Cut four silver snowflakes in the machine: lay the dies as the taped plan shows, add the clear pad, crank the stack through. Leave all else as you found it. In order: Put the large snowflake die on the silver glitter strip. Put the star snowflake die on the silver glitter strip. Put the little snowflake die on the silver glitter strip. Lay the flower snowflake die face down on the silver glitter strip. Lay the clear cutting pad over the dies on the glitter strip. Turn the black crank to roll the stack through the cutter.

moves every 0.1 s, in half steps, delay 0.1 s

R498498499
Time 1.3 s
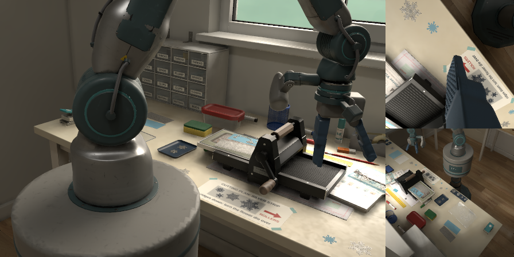C522 R574593434500600500400500506090e507461419

B501502500
B505507500
B510515500
R494496499 B516523500
B520530500
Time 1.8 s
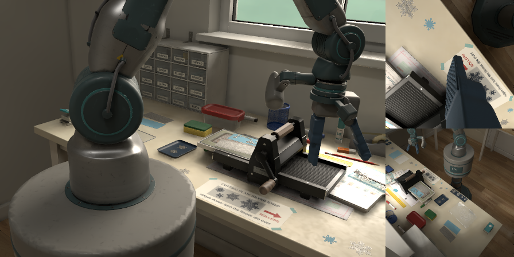C522 R570593436499600500400499506090e504461421

B525537500
B529543500
B533549500
B536554500
B539558500
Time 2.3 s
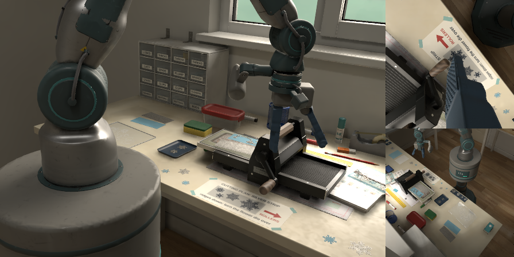C522 R550593451500600500400500506090e486461434

B541560500
B542562500
B542563500
B542563499
B542562499
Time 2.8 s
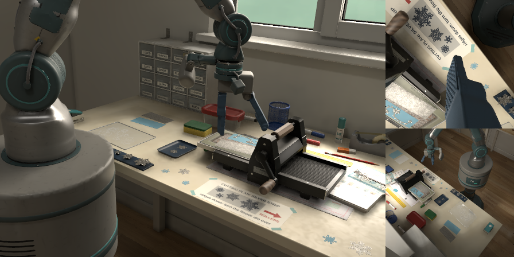C522 R521593474500600499400500506090e457461457

B541560500
B538557500
B535553500
B532548500
R499498497 B529542500
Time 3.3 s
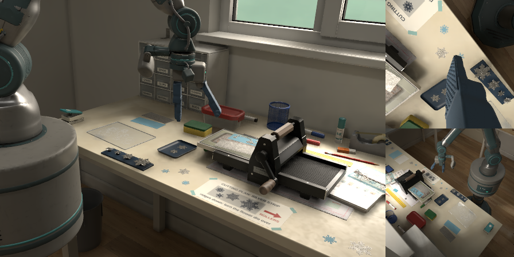C522 R493593495500600499400500506090e430462478

B524535500
B519528500
B514521500
B510514500
hold
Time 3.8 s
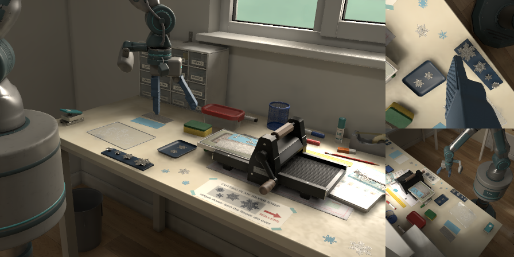C522 R479593506500600499400500506090e414462491

hold
hold
hold
hold
R486506502501492498496
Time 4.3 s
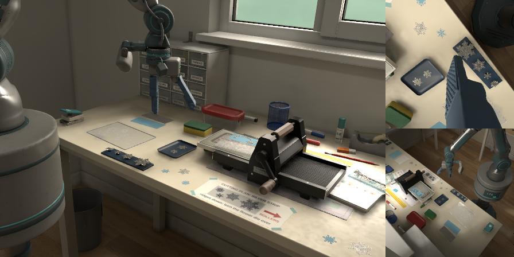C522 R479593507500600500400500506090e412462492

R475518501501484498487
R458536505500474500500
R448550507500468500493
R445562509499466502500
R447568508498468504494
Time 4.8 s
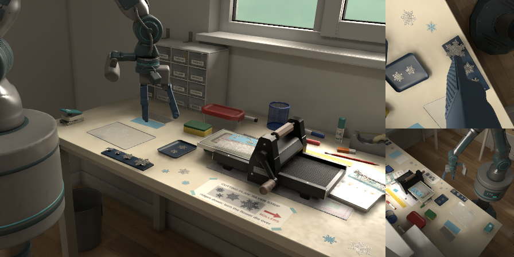C522 R470602508500600500401500487070e412462493

R453576506498470508500
R455582506498472510497
R463580504498478510500
R471572502499484506500
R483550499501490503500
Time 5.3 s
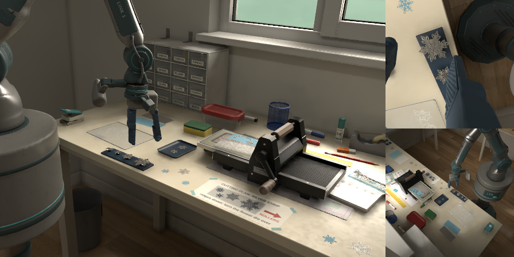C522 R460622510493600497407493464061e424469499

R492530498
hold
R498502499
hold
hold
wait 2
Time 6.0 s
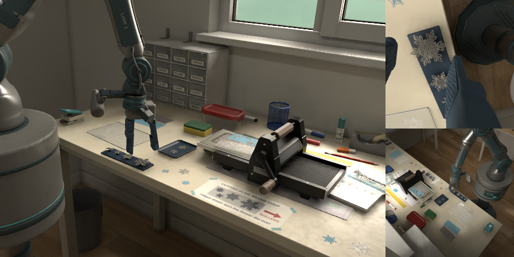C522 R458628510493600497408492461061e431474502

R497496496
R497494496
hold
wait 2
R498504499
R498512499
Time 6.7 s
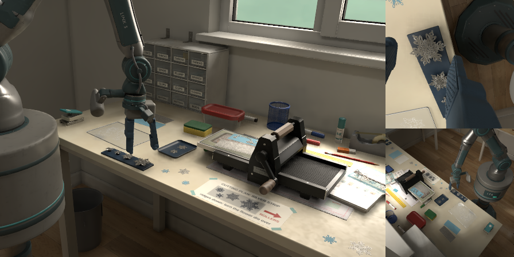C522 R458627510493600497408492462061e430474501

R500522500
R500528500499500502497
R501530498
R501530498
R499526497
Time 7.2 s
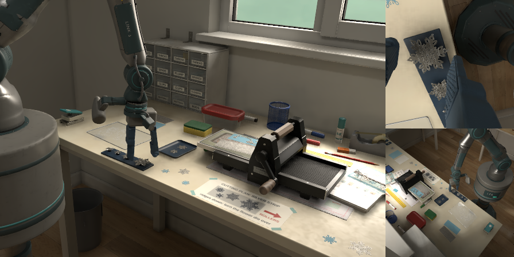C522 R459634510492600497408491462058e435478503

R498522499
R500514500
R498508499501500498496
R498504499
R498502499
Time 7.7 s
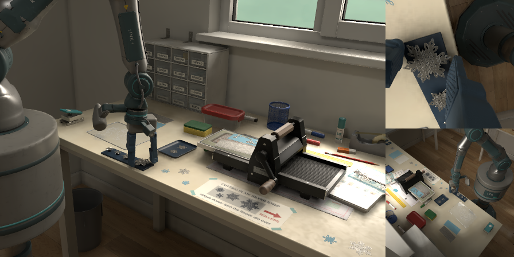C522 R459639510493600497408492462054e439482504

R500500500
hold
R499498497500500500493
R499498497
hold
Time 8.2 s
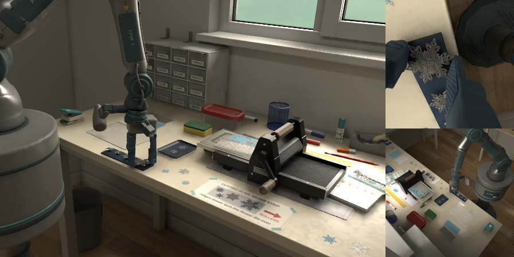C522 R459639511493600497408492462049e440483505

hold
R498498499
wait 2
R498494499
R498488499
R498480499
R501474498
R512468497500496500500
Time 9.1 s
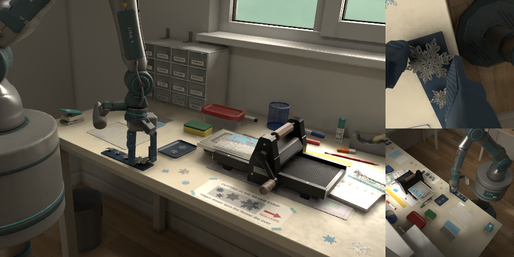C522 R459637511493600497408492462049e438481504

R533464500501492498500
R563450503503488495500
R587436503503482493500
R602426504502478492500
R607428504501476494500
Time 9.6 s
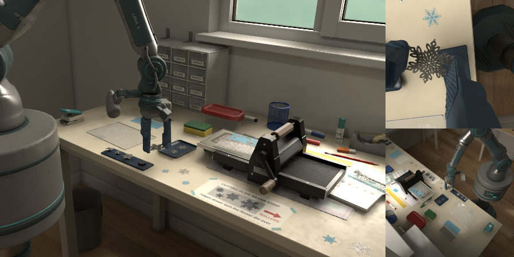C522 R473625511496600498412496452049e433476501

R611436504500474496500
R615444504499474497500
R626458504498472499500
R634468506497468501500
R639486506496466503500
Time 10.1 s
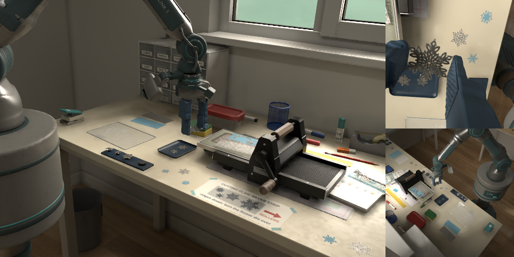C522 R503611513498600497426496433049e436478499

R639502506496466503500
R637518505498468504500
R629526503499470502500
R603526502498476499500
R568520501499484497500
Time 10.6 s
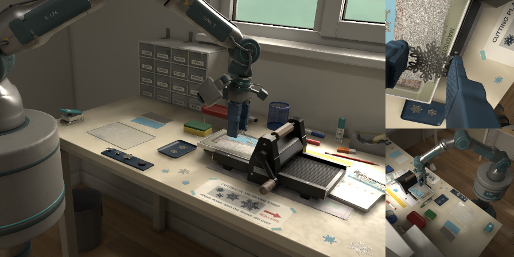C522 R537614515495600494448492415049e456502501

R532508502499492497500
hold
hold
R497498496501500498500
hold
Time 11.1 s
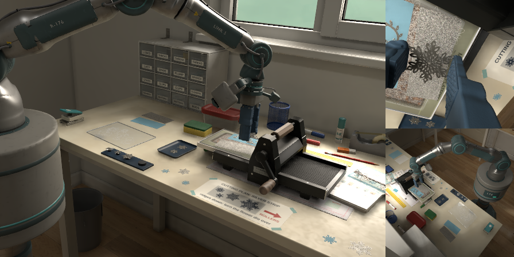C522 R544616515496600492452491413049e461512502

hold
R502504496
R505514494
R512526488
R513530486
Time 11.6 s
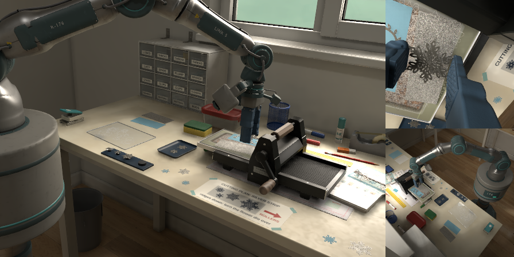C522 R545618514496600493452492413049e462513501

R512526488501498498500
R506520492
R503512493
R503508495
hold
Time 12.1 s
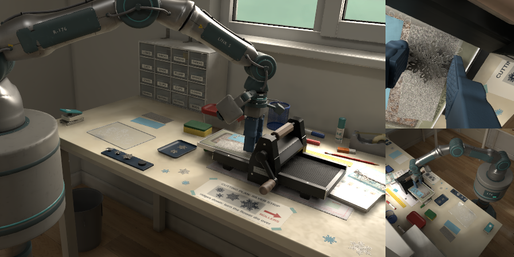C522 R548624512496600493453492412049e464519500

hold
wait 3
R496500498
R496502498
R496504498500502500500
R496502498
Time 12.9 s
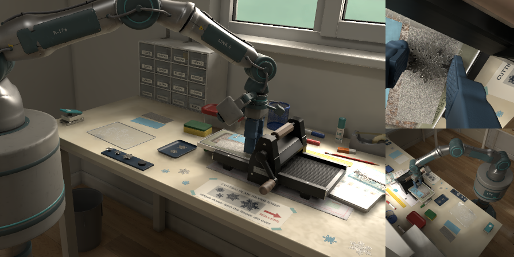C522 R548625512496600493453492412049e465520500

hold
R496498498500500500504
hold
hold
hold
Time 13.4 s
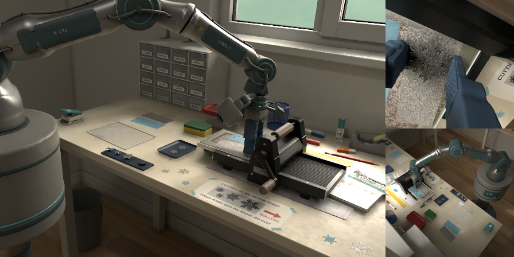C522 R548626512496600493452492413053e465520500

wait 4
R496496498
hold
hold
hold
R496492498
R496486498
R496478498
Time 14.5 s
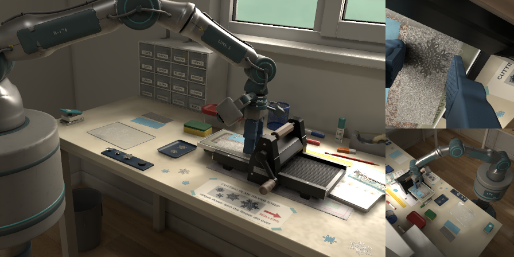C522 R547625512496600493452492413053e465520500

R495474497
R483476499
R465482499499498502500
R436480501496494503500
R411476502495492502500
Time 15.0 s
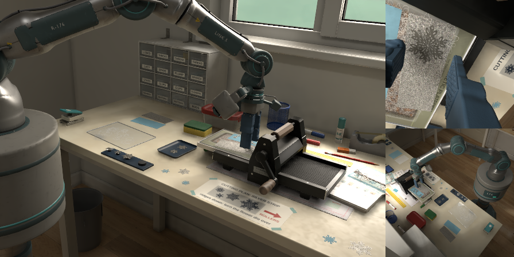C522 R543621512496600492453491412053e462514500

R393472502496492500500
R386474502496490500497
R386478502496488498500
R387484504496488498500
R387490504498488499500
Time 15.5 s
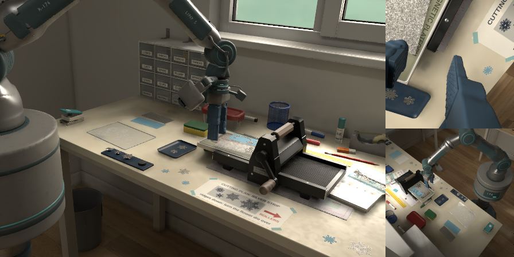C522 R517615513498599488461489409050e449492502

R387496504498488499500
R388502503500486500500
R388508503500486500500
R388514503500486500500
R387520504502486501497
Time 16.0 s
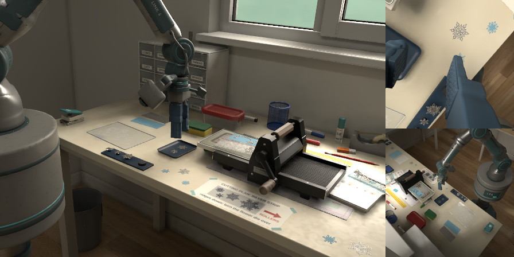C522 R489616514501599487471488405050e434477503

R386526504503484504500
R386530504502484505500
R390534503502484505500
R398538505502484505500
R420540502502488505500
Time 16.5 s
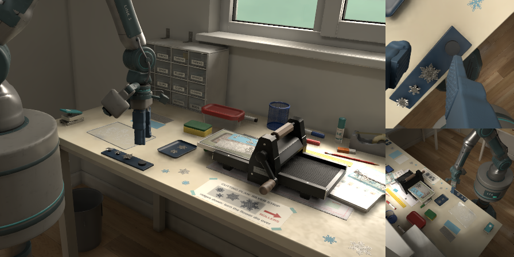C522 R462624516501599489485489402047e426472507

R445538500502492505500
R471532500
R487522499
R496510498
hold
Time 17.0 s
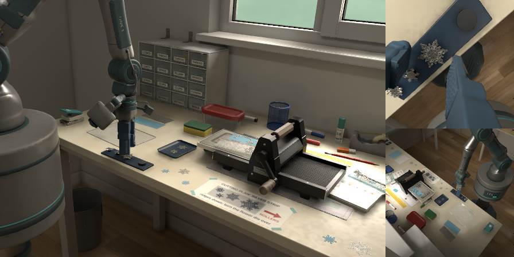C522 R452632516499599490490490401047e429476511

hold
hold
R498506499
R500514500500500500497
R500522500
R500524500
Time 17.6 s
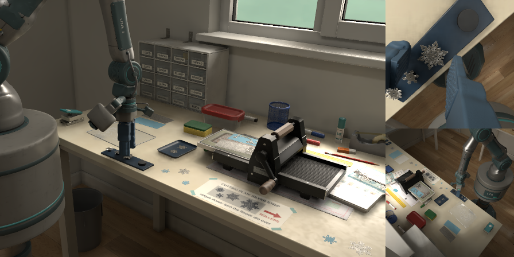C522 R452634516499599490490490401047e431477512

R498520499
R498514499501498498496
R498506499
R497502501
hold
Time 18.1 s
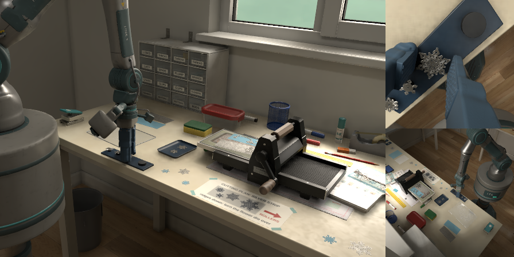C522 R452639517499599490491490401040e435481514

R498500499
hold
R497498496502500501493
hold
hold
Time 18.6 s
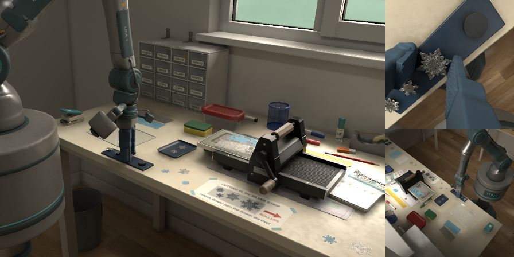C522 R452639517499600490491490401040e435481514

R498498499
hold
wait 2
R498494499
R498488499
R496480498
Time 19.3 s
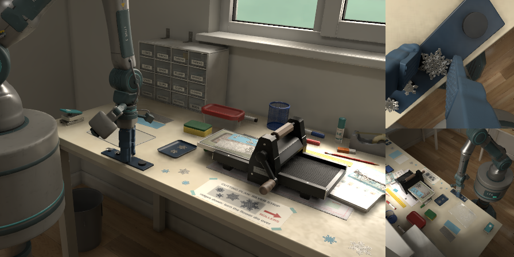C522 R453639517499600491491491401036e435481514

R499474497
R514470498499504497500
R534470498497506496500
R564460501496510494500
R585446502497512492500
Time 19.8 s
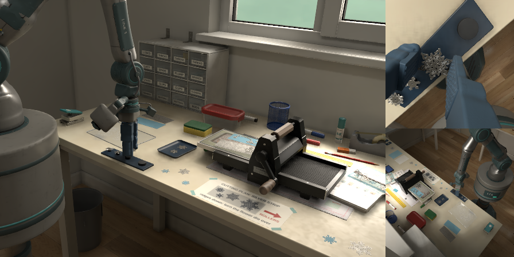C522 R455633517500599490489490401036e431477511

R600438503498514490500
R606440501497516492500
R609448503498516495500
R615454504497516496500
R624464505498518499500
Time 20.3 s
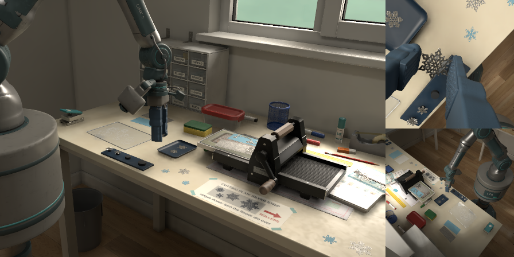C522 R480619518504599487476489404036e430475507

R631472504500518500500
R635486504501518503500
R637498505503518504500
R639514506505518504500
R633524505507516503500
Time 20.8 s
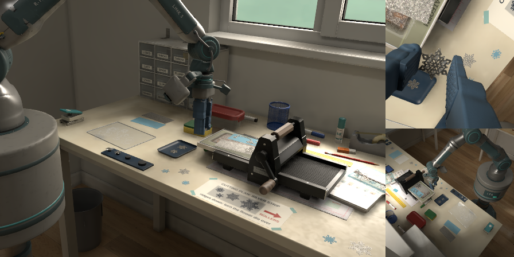C522 R513614520499599487462487409036e444488506

R607532504505512503500
R573534504504506500500
R539528503504504497500
R513518500
R501506498501500498500
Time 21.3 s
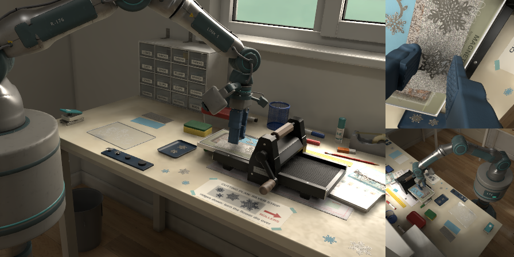C522 R537622521494599491454489412036e459510506

R498500499
hold
hold
hold
R496498498
R497502496
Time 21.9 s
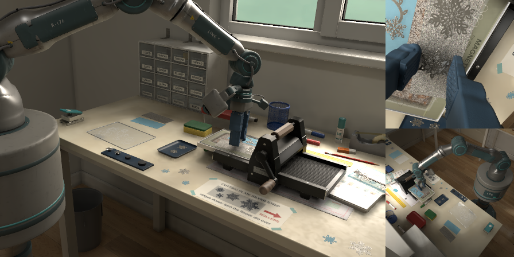C522 R537623521495599491454490412036e460511506

R497504496
R497506496
R496506498
R496504498
hold
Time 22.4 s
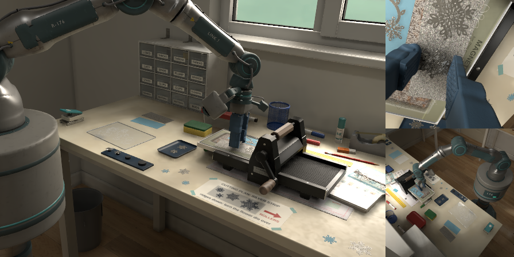C522 R537625521495599491454490412036e460512506

R499498497501500498503
hold
hold
hold
hold
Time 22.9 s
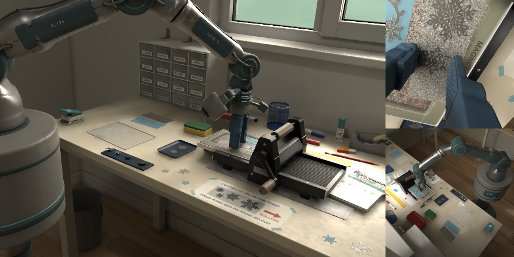C522 R537625521496600491454490412039e460512506

hold
R496492498
R496488498
R496478498
R494474499499502502500
R483476499496506503500
R465482499492514503500
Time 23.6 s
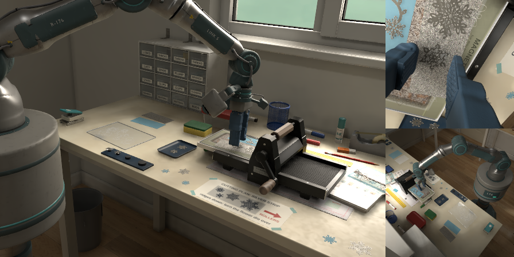C522 R537622521495600491453490412039e459510505

R434482500483524503500
R407474500476534504500
R389472501471538502500
R385474501467540500497
R382478502464538496500
